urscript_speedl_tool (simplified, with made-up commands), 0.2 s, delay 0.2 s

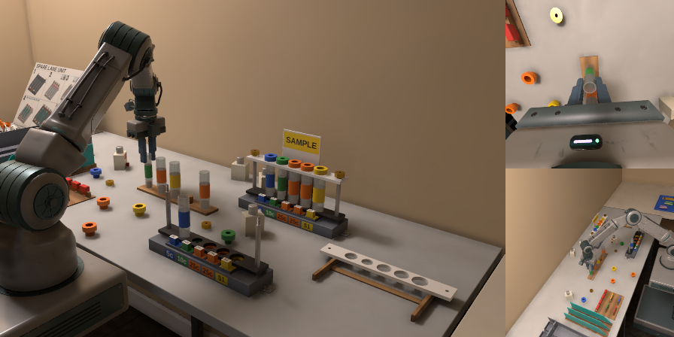R -311 476 1428, -1 100 0, 63 0 78, 22. Base. Camera 582, 1 33 94, 100 -2 0

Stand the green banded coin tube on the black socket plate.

speedl(in_tool([0.005, -0.001, -0.245, 0.00, 0.00, 0.00]), a=5)
rq_move(215)
set_base([0.000, 0.000, 0.00])
